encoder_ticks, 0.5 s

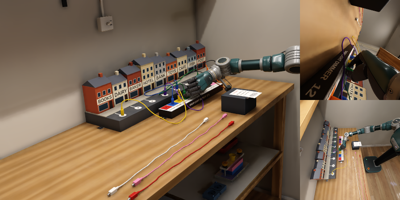R joints 47 29 -44 55 117 -54 -156, 711 -102 52, 81 39 -44, -44 90 -1, 0, tips 16 38 123, 16 58 125, 7 45 63, -10 43 56, -22 42 51. Torso joints 693. Base. Camera -160 1148 550, 62 -71 -32, -77 -64 -8
2584,2383,1546,2673,3381,1438,276,0,16,38,123,16,58,125,7,45,63,-10,43,56,-22,42,51,693,0,0,2048

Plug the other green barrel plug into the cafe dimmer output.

2583,2392,1541,2693,3370,1445,300,0,20,67,110,23,26,108,7,45,63,-10,43,56,-21,42,52,692,0,0,2048
